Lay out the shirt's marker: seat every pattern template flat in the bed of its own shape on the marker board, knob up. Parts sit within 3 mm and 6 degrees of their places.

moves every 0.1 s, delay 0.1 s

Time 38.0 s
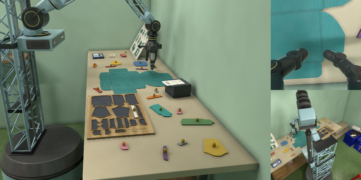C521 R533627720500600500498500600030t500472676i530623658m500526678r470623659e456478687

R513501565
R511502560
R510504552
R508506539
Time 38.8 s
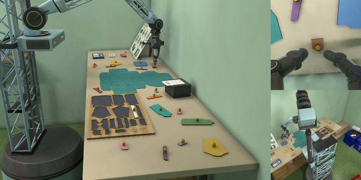C521 R540630759500600500498500600030t500472676i530623658m500526678r470623659e460493711

hold
hold
R499506500500499500500t500503500m500497500r500502498
R499513500t500504500m500496500
R499515500t500504500m500496500
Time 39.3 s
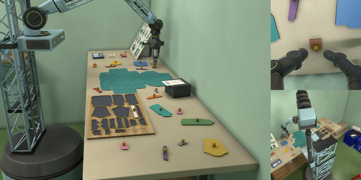C521 R540632760500600500497500600028t500473676i530623658m500525678r470623659e461494712

R500512500t500504500m500496500
R500507500t500504500m500496500
R500505500t500504500m500496500
R500502500t500504500m500496500
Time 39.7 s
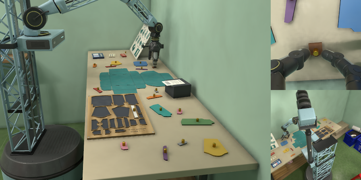C521 R540637760500600500497500600019t500478676i530623658m500520678r470622659e462497712

Rt500504500m500496500
Rt500504500m500496500
Rt500504500m500496500
Rt500504500m500496500
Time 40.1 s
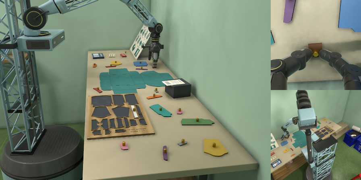C521 R540637760500600500497500600010t500482676i530623658m500515678r470622659e462497712

Rt500501500i500501499m500497499
Rt500504498i500499501m500492496r500500499
Rt500508496i500495504m500487494r500496503
Ri500491507m500487494r500493506
R500497500t500509497i500491507m500487495r500493505
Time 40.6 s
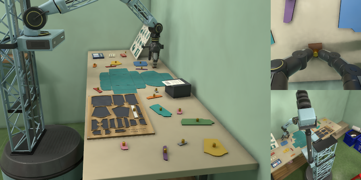C521 R540637760500600500497500600007t500483675i530620661m500514677r470616664e462497712

R500494499i500492506r500495504
R499488495500502500500i500492505r500496503
R497485489500504500500i500492505r500494504
R493483478500508500500i500492505r500497502
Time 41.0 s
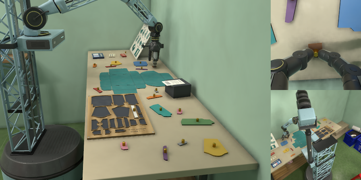C521 R540635759500600500498500600007t500484675i530611668m500514678r470611668e461495712

R489483466500512500500i500492505
R485486452500517500500r500499501
R482490442500520500500
R481495437500521501500
